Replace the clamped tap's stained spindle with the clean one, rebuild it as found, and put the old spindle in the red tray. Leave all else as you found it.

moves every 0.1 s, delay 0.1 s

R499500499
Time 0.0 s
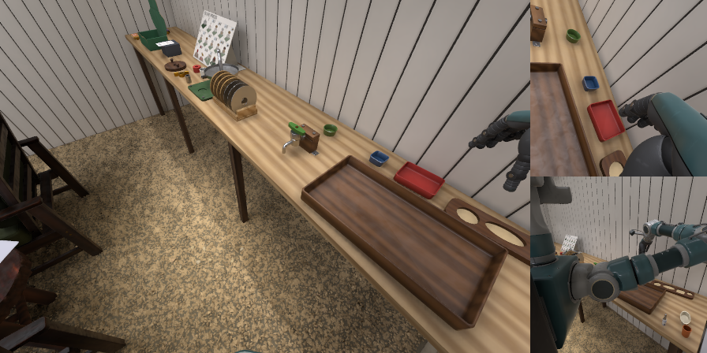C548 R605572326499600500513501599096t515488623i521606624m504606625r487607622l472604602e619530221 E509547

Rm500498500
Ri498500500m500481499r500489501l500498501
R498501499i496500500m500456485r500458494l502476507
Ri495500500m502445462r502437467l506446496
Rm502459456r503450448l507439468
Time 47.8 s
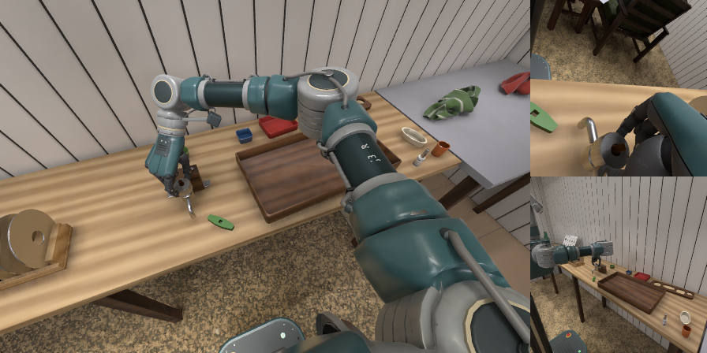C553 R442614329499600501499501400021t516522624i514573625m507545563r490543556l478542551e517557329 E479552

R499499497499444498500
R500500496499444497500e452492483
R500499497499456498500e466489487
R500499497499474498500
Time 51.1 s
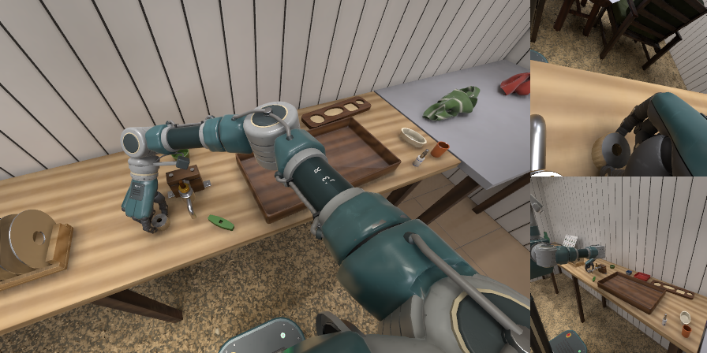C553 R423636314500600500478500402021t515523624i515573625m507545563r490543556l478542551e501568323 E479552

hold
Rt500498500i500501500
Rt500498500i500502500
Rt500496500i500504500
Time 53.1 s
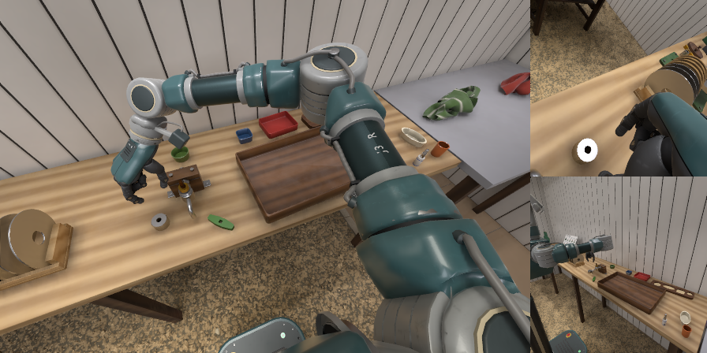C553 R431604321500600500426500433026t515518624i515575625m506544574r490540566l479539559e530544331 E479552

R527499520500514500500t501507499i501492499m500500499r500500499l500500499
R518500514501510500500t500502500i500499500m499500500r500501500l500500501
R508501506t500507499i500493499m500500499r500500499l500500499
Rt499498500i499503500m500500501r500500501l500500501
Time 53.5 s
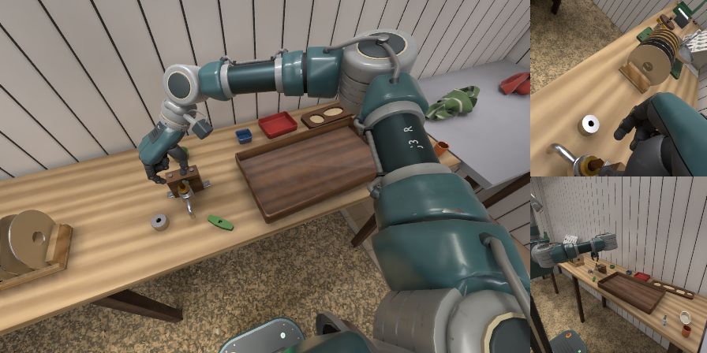C553 R441603329500600500415500448020t515522624i516570625m506544574r490540565l479539559e539543331 E479552

hold
hold
R500505499
R501510499500501500500
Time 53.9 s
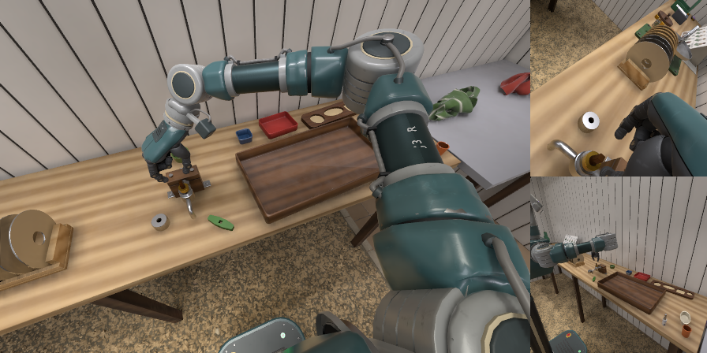C553 R441603329500600500415500448022t515521624i515572625m506544575r490540566l478539560e540543331 E479552

R501518499
R501523498
R501525498
R500522499t500502500i500499500e497507501
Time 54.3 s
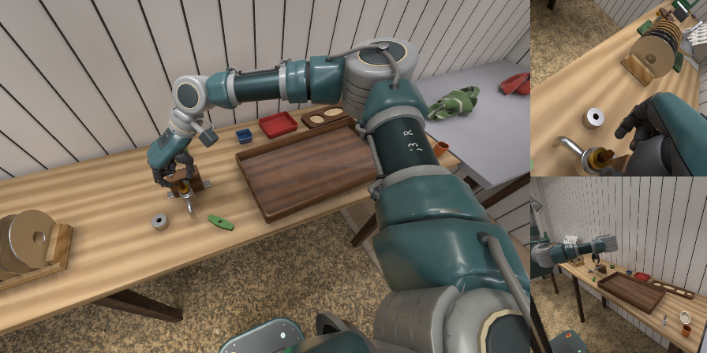C553 R442610329500600500414500449023t515520624i515573625m506544575r490540566l478539560e540548331 E479552

R500516499m500500499l500500499e499502500
R499509499t501506499i501495499m500500497r500500498l500501498e500500500
Rt500502500i500498500m499500500r500501500l501500500e499497500
Rt500502500i500498500m500500501r500500499l501500500
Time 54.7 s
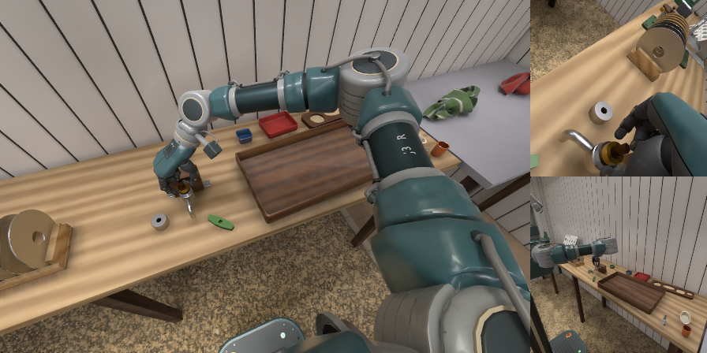C553 R442616329500600500414500449017t515524623i516570624m506544573r490540565l478539559e539550331 E479552

R500501498t500499501i500501501r500500501
Rt500501500i500499500
Rt500505499i500494499m500500498r500500498l500500498
Rt500504500i499497500m499500500r499500500l500500501
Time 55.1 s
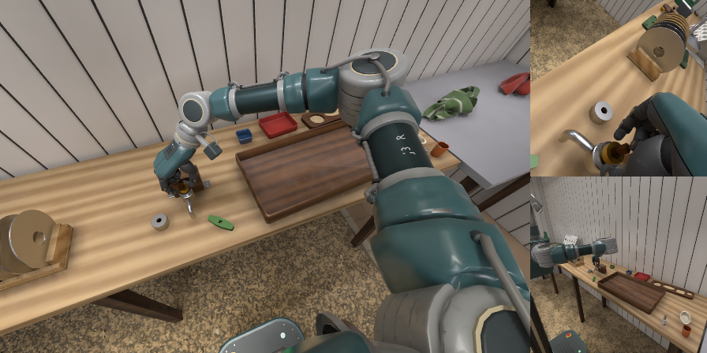C553 R442616329500600500414500449017t515525624i516570625m506543574r490540566l479539559e539549331 E479552

Ri500498501m500500501r500500501l500500501
Rt500502501i500498501
Rt500503500i500496500
Rt500504500i500494500
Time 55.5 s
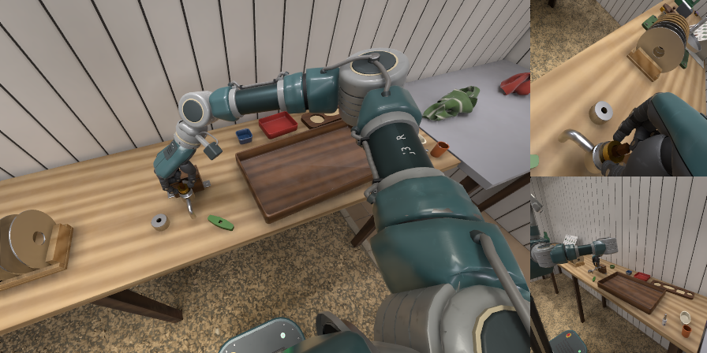C553 R442616329500600500414500449012t515528624i515567626m506543574r490540566l479539560e539549331 E479552

Rt500503499i500496499m500500499r500500499
Rt500507498i501492497m500500497r500500497l500500498
Rt500509498i501491497l501500497
Rm500500497r500500497
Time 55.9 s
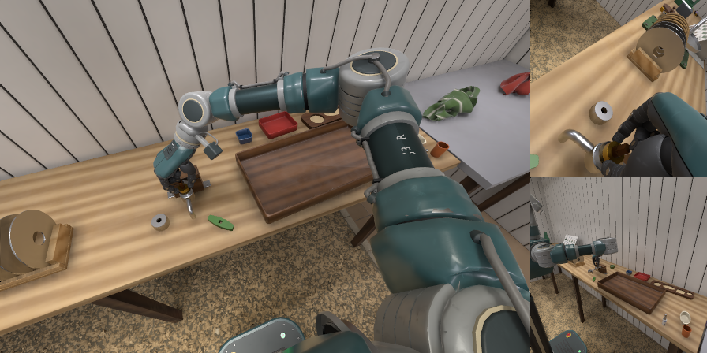C553 R442616329500600500414500449010t515528624i515564625m506544573r490540565l479539559e539549331 E479552

Rm500500497r500500497l501501497
Rt501509498m500500497r500500497
Rm500500497r500500497l500500498
Rm500500497r500500497l500500498
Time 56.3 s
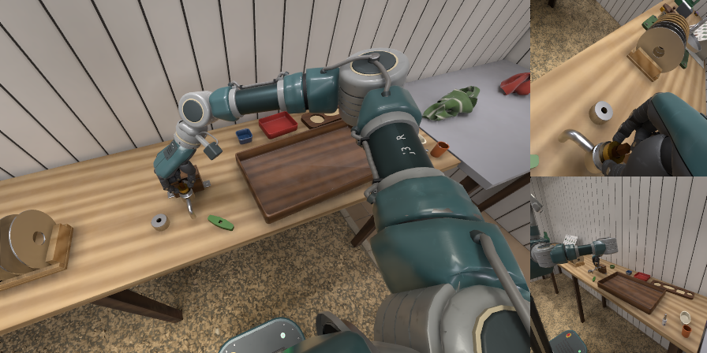C553 R442616329500600500414500449010t515529624i515565625m507544569r490540561l479540555e539549331 E479552

hold
R499499499m500500497r500501497l500501498
R499496499
R499490499m500500497l500501498
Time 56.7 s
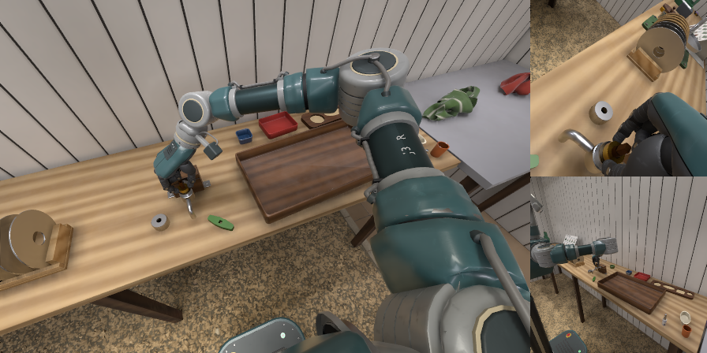C553 R442616329500600500414500449010t515529624i515565625m507544566r491541558l479540553e539549331 E479552

R500486498m500501498r499501499
R500483498
R500481499
R500475499m500501499r500502499l500501499
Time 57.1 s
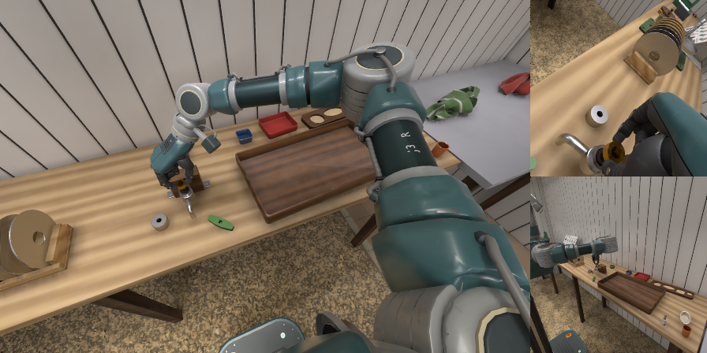C553 R442609329500600500414500449011t515529624i515565625m507545563r490542557l478541551e540546331 E479552

R503471499e504479497
R510473500500501500500
R517481500500503500500
R522503501499504499500
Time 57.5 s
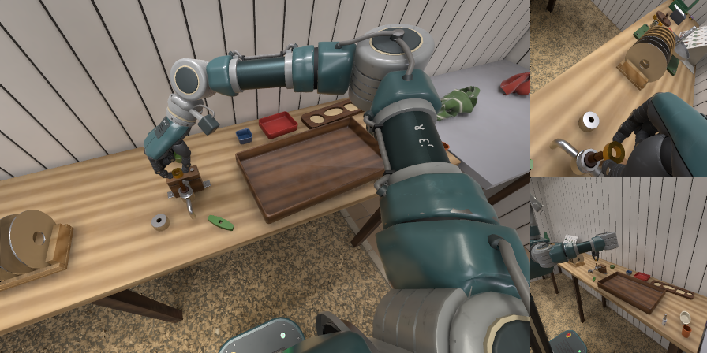C553 R445598329500600500414500450011t515529624i515565625m507545562r490543556l478542550e546540330 E479552

R524524502500504499500
R523541503500505500500e520513498
R521548502500505500500e519516498
R521550501500505500500e518516497
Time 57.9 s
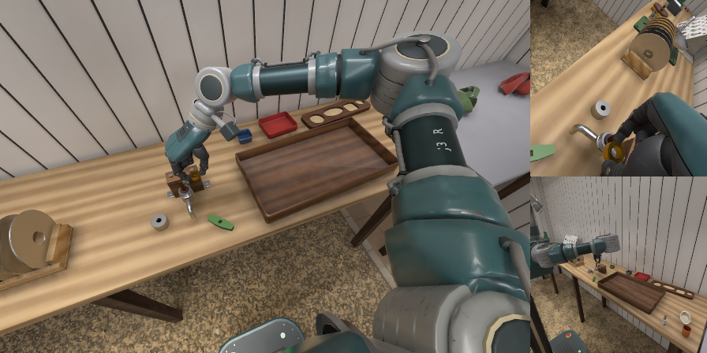C553 R455609331500600500410500456011t515529624i515565625m507545562r490543556l478542550e554546329 E479552

R521550501500505500500
R518547501500504500500
R514542501500504500500
R508534500501503500500
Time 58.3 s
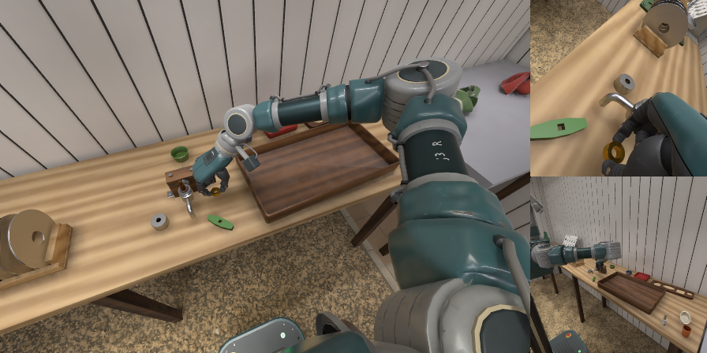C553 R463628332500600499408500462011t515529624i515565625m507545562r490543556l478542550e559555328 E479552

R504524499501502500500e500503500
R501514499e500499500
R499507499t500507498i501494499
R499502498t500502500i500498500
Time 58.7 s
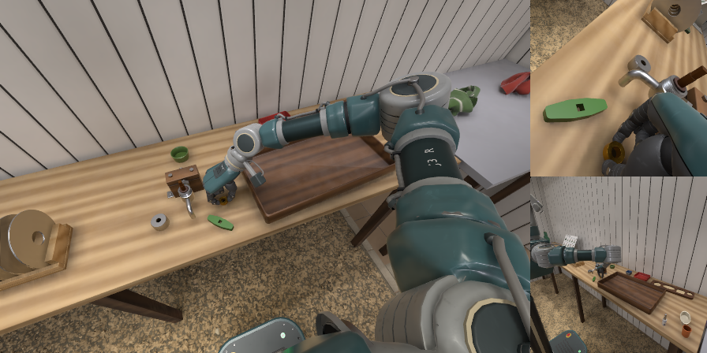C553 R465638332500600500407500464011t515529624i515565625m507545562r490543556l478542550e559557328 E479552

R499499499t500499500i500501500
Rt500499500i500501500
Rt500498500i500502500
Rt500498500i500502500
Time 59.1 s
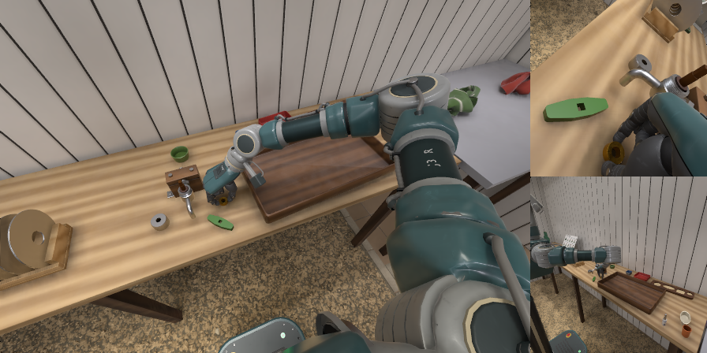C553 R465637332500600500407500464014t515527625i515566626m507545562r490543556l478542550e559557328 E479552

Rt500494500i500505500m500499502r500499501l500499501
Rt500494500i500505500m500498506r500499502l501497503
Ri500504500m500498507r500498506l500499504
Ri500502500m500499507r500499504l501498504
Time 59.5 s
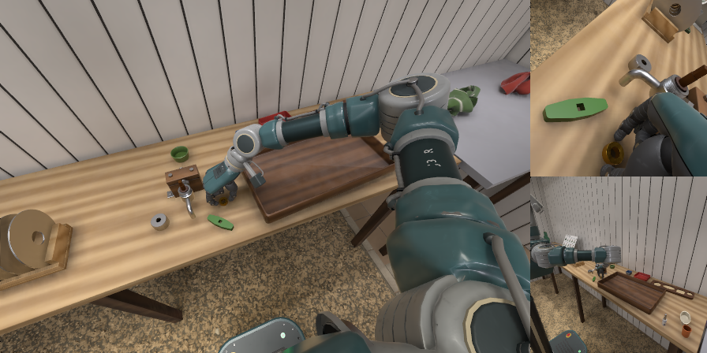C553 R465637332500600500407500464021t515522625i515572626m507544566r490542557l478540552e559557328 E479552

Rm499500506r500497504l501499505
R500497499r500499505
R499492499e502488499
R497482498r500501503l500500502
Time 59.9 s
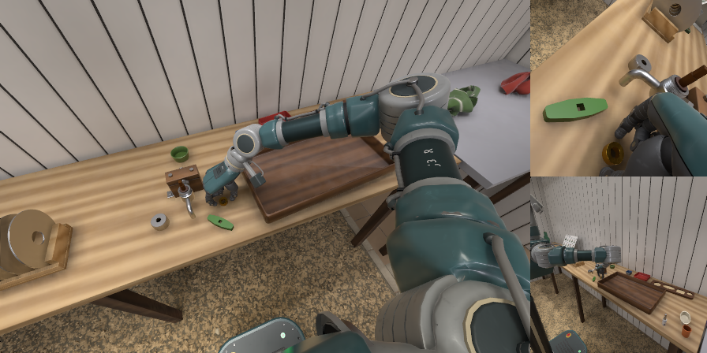C553 R465636332500600500407500464022t515521625i515573626m506543573r490540564l479539558e559556328 E479552

R494473498t500504500i500496500m500500501
R488465497t500506500i500494500
R481457497i500494500e490474502
R475453496t500502500i500497500e485469502
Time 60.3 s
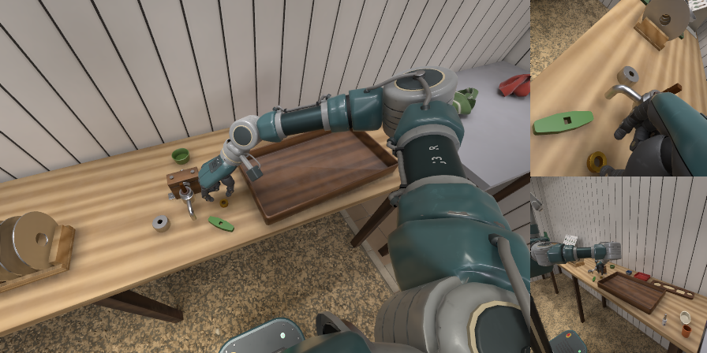C553 R461626331500600500407500464016t515525625i515569626m506543574r490540566l479539559e557550328 E479552

R472452495t501505499i501494499m500501499r500500499
R471452495t500502500i500498500m500501500r499500500
R472454495t500503499i500496499
R474462496500499500500t500506498i500493498m500500498r500500498l500501498e479479500
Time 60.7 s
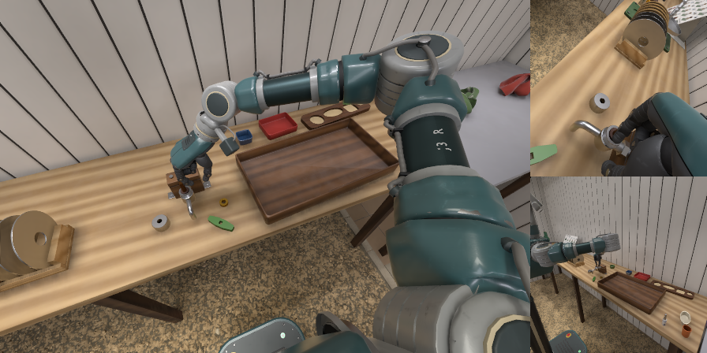C553 R450605330500600500407500464011t515528624i516565626m506544573r490540566l479539559e549540329 E479552

R478473496t500499500i499500500m500500501r500500501l500500501e482481499
R485495497t500498501l500500501
R492517498r500500501
R497531499
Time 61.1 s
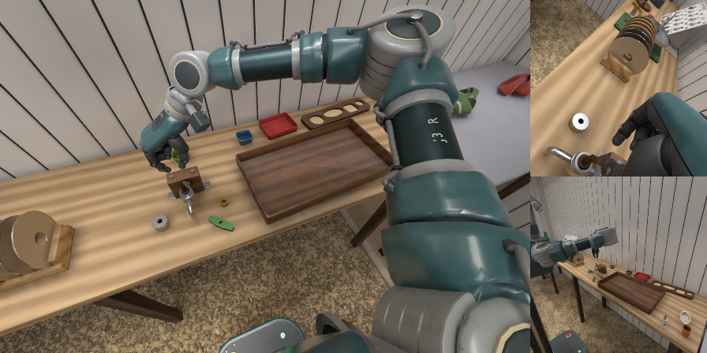C553 R442597329500600500407500463010t515529624i515564625m506544574r490540566l478539560e543537330 E479552

R499535499
R500531499e498511502
R499524498e498506501
R499515498e500501500
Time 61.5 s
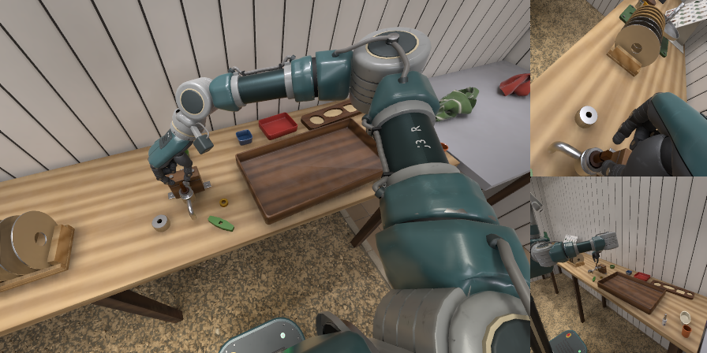C553 R442610329500600500407500463011t515528624i515565625m506544574r490540566l478539560e541543330 E479552

R500509499
R500504499
hold
hold
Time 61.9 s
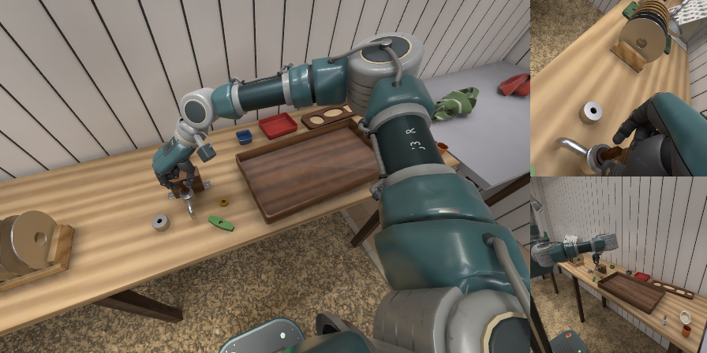C553 R442613329500600500407500463011t515528624i515565625m506544574r490540566l478539560e541544331 E479552

Rt500503500i500497500
Rt500506500i501495500
Ri501494500
Rt500505500i501494500
Rt500504500i500495500
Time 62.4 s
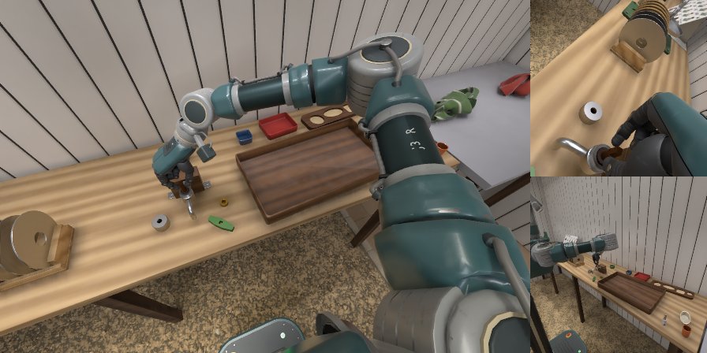C553 R442613329500600500407500463003t515534624i516560626m506544574r490540566l478539560e541544331 E479552

Rt500504500i500495500
Ri500497500
Rt501504498i501495498m500500499l501500499
Rt501507497i502492497m500500497r500500497l501500497
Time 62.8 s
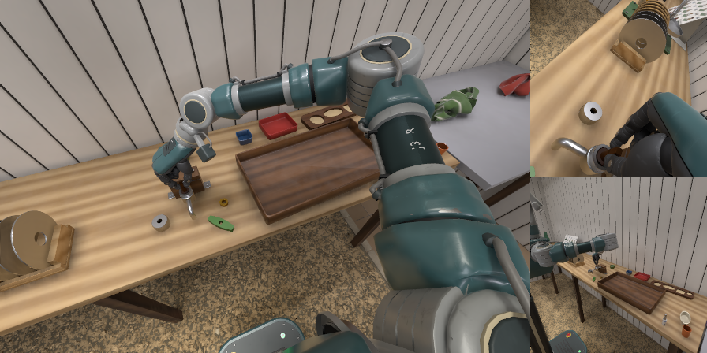C553 R442613329500600500407500463000t515536625i516557626m506544574r490540566l478539560e541544331 E479552

Ri501493497
Rt500508498i501492498m500500497r500500497l501500497
Rm500500497r500500497l501500497
Rm500500497
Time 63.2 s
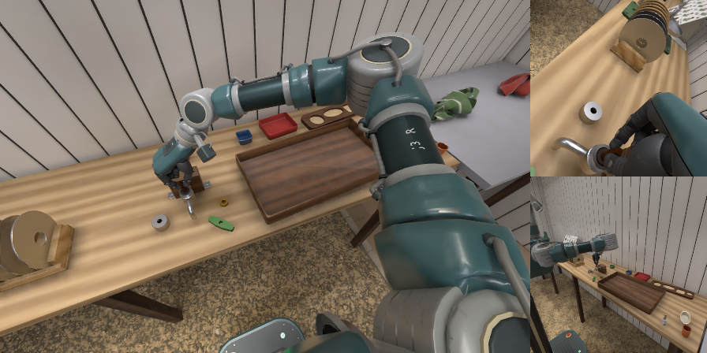C553 R442613329500600500407500463000t515536624i516556626m506544571r490540563l479539556e541544331 E479552

Rt501508498m500500497r500500497l500500498
R499498499
R499494499m500500497r500501498l500501498
R499487499
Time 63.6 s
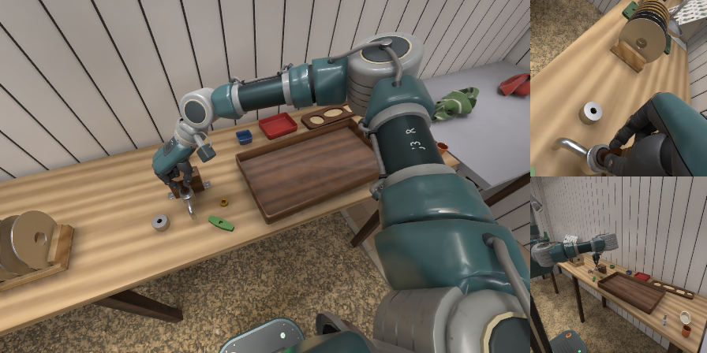C553 R442612329500600500407500463000t515536624i516555626m506544567r490540560l479539554e541544331 E479552

R500482498
R500477498m500501498r500501499l500501499
R500473499
R501469501500501500500e505481496
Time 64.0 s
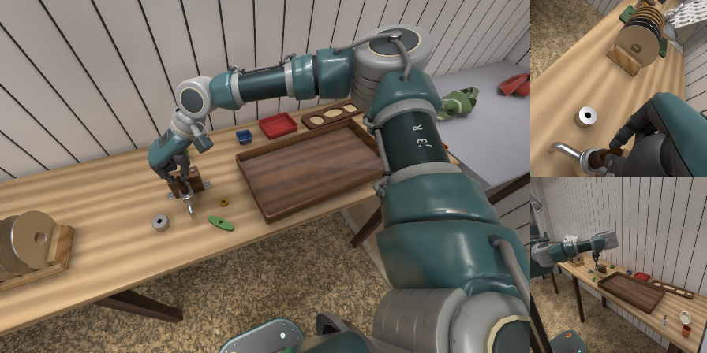C553 R442604329500600500407500463000t515536624i516555626m506545565r490541558l479541552e543540330 E479552

R504468505500504500500e507478495
R513478516500510500500e515483494
R522492527500516500500e523491494
R530504537500520500500e528494493
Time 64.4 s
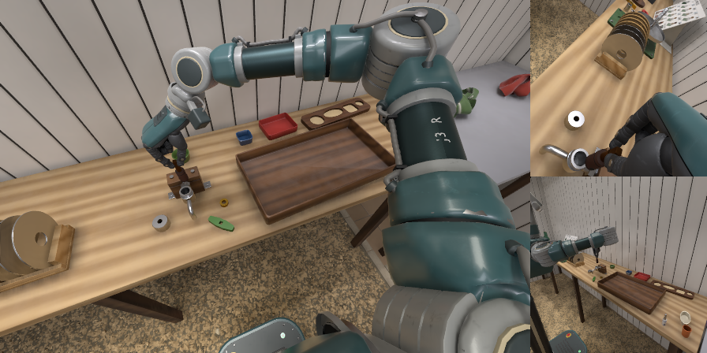C553 R446593334500600500404500473000t515536624i516555626m506545564r490542558l478541552e549534328 E479552

R533510542500523500500e528494492
R534512543500525500500
R534513543500525499500
R534513543501525499500
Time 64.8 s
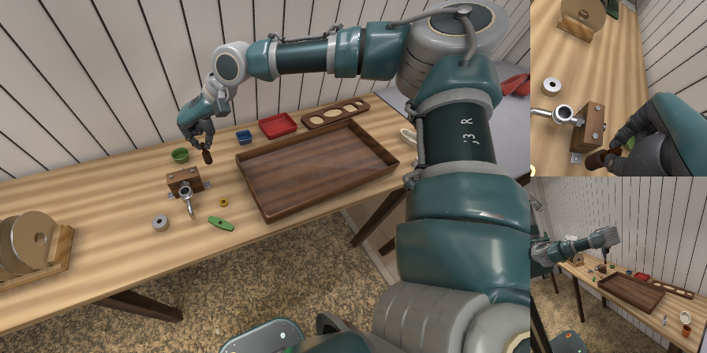C553 R459597352500600499400500507000t515536624i516555626m506545564r490542558l478541552e560534325 E479552

R534513543501525500500e515494493
R534512543501524500500
R534512543501524500500
R534513543500525499500e509507498
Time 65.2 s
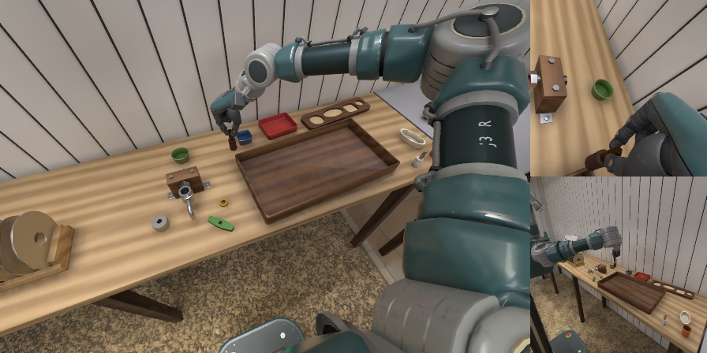C553 R473602372500600499409500541000t515536624i516555626m506545564r490542558l478541552e565533323 E479552

R535513544500525499500e506506499
R534512544501525500500e503506500
R534512543501525500500e501508501
R535512542501525499500
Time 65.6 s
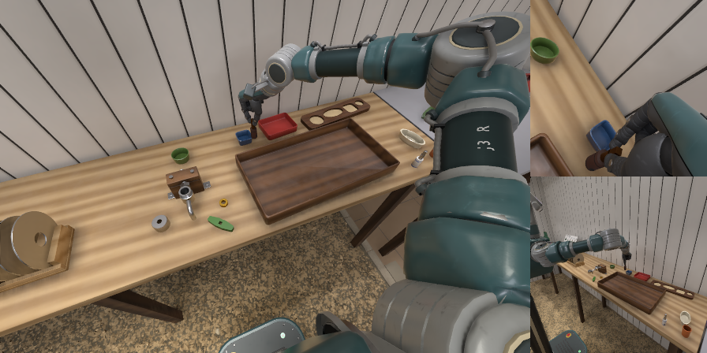C553 R490608393500600499433500575000t515536624i516555626m506545564r490542558l478541552e566538324 E479552

R534512543501524499500
R532512542501523500500e490515507
R530512538501522500500e488514507
R524509528501517499500
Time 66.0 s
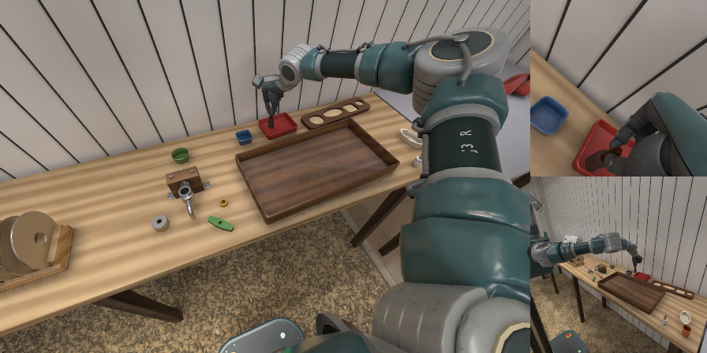C553 R502613410500600499459501591000t515536624i516555626m506545564r490542558l478541552e562544326 E479552

R514504518501511499500
R505502507
R501500501500502500500
hold
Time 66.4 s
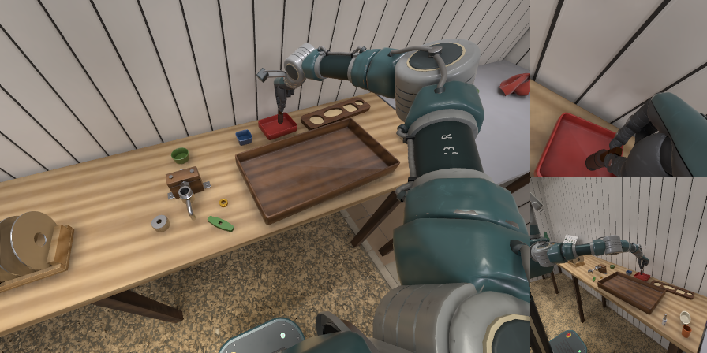C553 R508615417500600500472500596000t515536624i516555626m506545564r490542558l478541552e560545327 E479552

hold
hold
hold
hold
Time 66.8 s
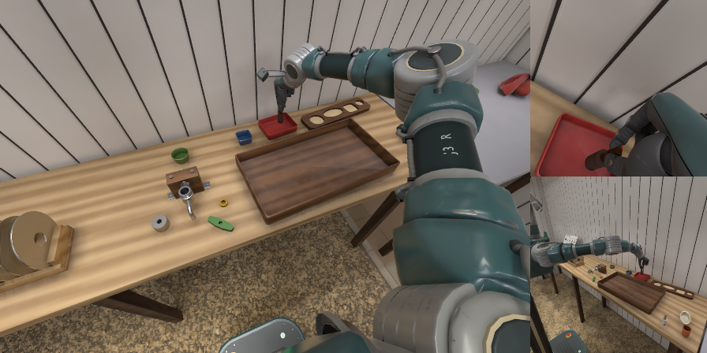C553 R508615417500600499473501596000t515536624i516555626m506545564r490542558l478541552e559545327 E479552

R498500498
hold
R499500498
hold
hold
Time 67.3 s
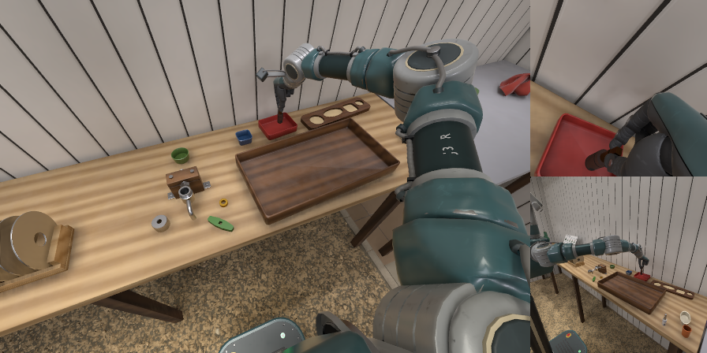C553 R507615417500600499473501596000t515536624i516555626m506545564r490542558l478541552e559545327 E479552

R499503499
R499508500
R498514500
R498519500501500500500
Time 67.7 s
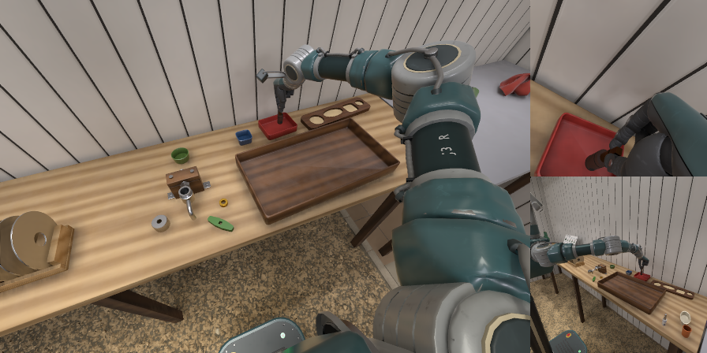C553 R507617418500600499473501596000t515536624i516555626m506545564r490542558l478541552e558547328 E479552

R499519500
R500515499
R500509498
R500505498t502506499i501494498r500501499
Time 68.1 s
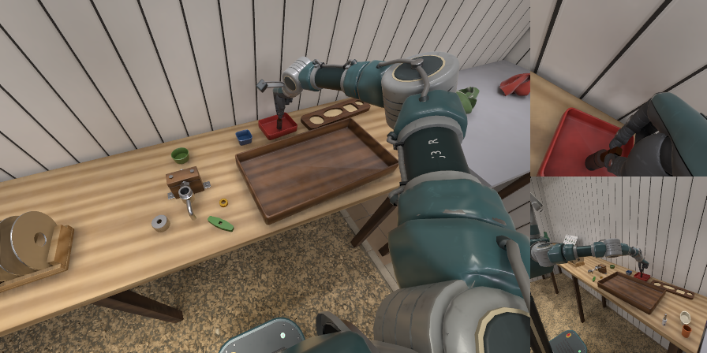C553 R507624418500600500473500596000t515536624i516555626m506545564r490542558l478541552e557550328 E479552

R500503498t500502499i500498499r500501500
Rt500499500i500501500r500499500
Rt500499500i500501500r500499500
Rt500498500i500502500
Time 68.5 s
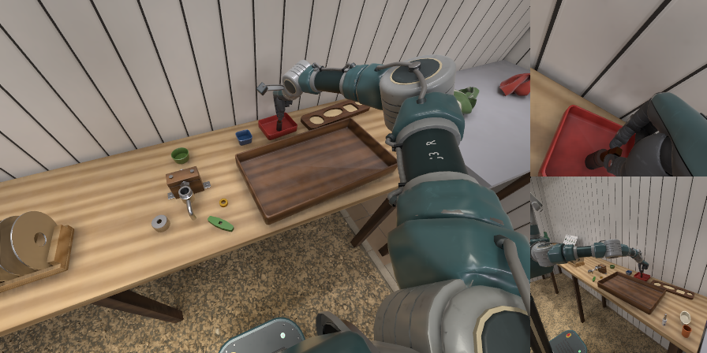C553 R507625418500600500473500596001t515535625i516557626m506545564r490541558l478541552e557551328 E479552

Rt500498500i500502500
Rt500495500i499507500m500500502r500500502l500500501
Rt500490500i499511500m500499505r500498503l500500503
Rt500493500m500500504r500499505l500499503
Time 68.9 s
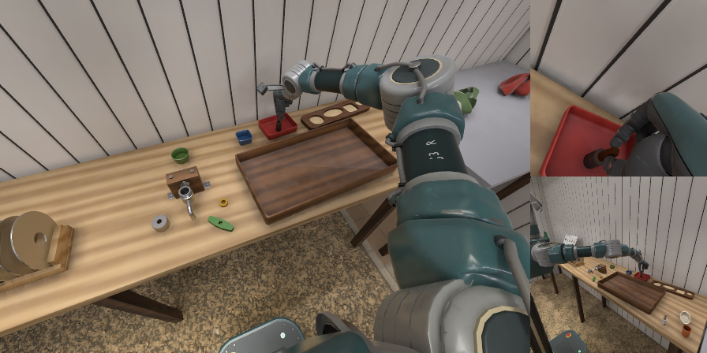C553 R507625418500600500473500596007t515531625i516561626m506545565r491541559l478541552e557551328 E479552

Rm500499506r500500504l501497503
Rm500499504r500501503l501498503
Rm500499504r499500503l501499503
Rm500500502
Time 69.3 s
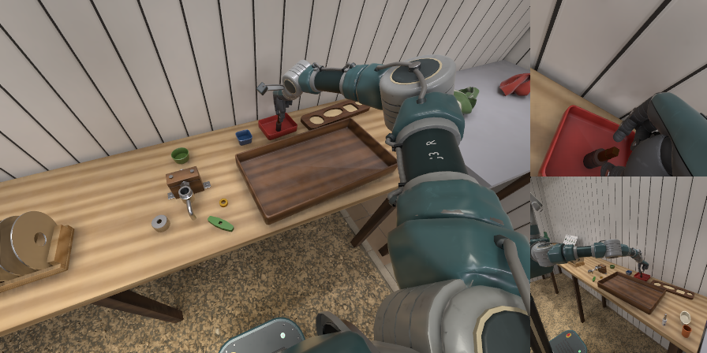C553 R507625418500600500473500596016t515525625i515569626m506543572r490540564l479538557e557551328 E479552

Rm500500502r500500502
Rr500500501l500500501
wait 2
R499496498l500501501
R499491498
R499481498e502488499
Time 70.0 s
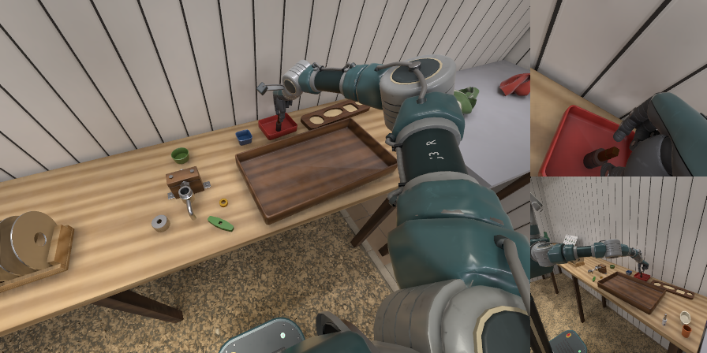C553 R507624418500600500473500596016t515525625i515569626m506543574r490540566l479539559e557550328 E479552

R501474498e504483497
R508470495500502500500e511480494
R518474490500505500500t500502499i500497499
R532485485500509500500t501506499i501493499m500500499r500500499l500500499
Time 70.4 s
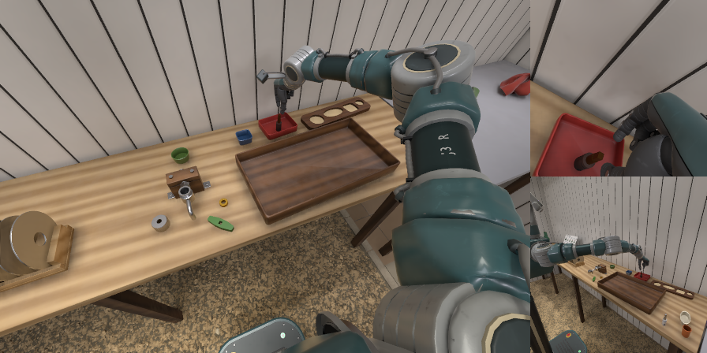C553 R509613417500600500475500597016t515525625i515569626m506543574r490540566l479539560e563543326 E479552

R544495481500512500500t500502500i500497500m500501500r500500501l501500500e539496482
R550500478500513500500t500503499i500497499m500500499r500500499l500500499
R551502477500513500500t500499500i499501500m500500501r500500501l500500501
R550502477500514500500e538506476
